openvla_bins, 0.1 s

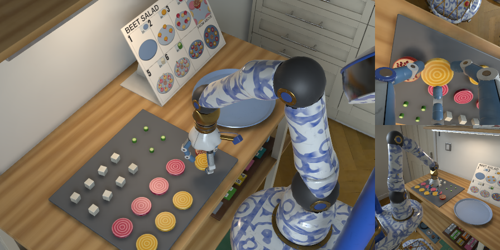R 49 103 1319, 0 67 74, -67 55 -50, 50, tips 0 -33 146, 28 17 146, -29 17 146. Base. Camera 1127, 0 -66 -75

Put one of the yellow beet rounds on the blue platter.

135 116 139 128 135 136 64 128 128 128 128 128 128 128 128 128 128 128 128
